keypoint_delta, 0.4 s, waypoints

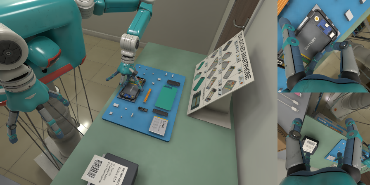R -230 368 256, 0 100 0, 59 0 81, 126, tips 0 -73 123, 72 0 123, 0 72 123, -72 0 123. L -37 558 599, -9 95 -29, -33 -30 -90, 13, tips 0 14 111, 92 0 112, 0 -13 111, -95 0 110. Camera 592, 4 70 71, 100 -6 0

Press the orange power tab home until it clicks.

R500500500 L501507500496499497499502505t500500500i504500496m500499500r498500498
